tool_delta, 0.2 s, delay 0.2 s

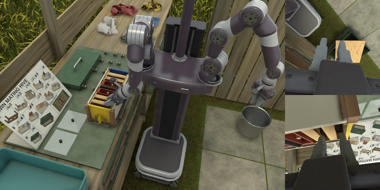R -161 967 854, -67 72 18, -26 0 -96, 29. L 611 882 789, 1 100 0, 40 0 -92, 24. Base. Camera 1151, 2 73 68, 100 -3 0

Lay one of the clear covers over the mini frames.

R450558529500515500506 L500499500500500500500 B500500500
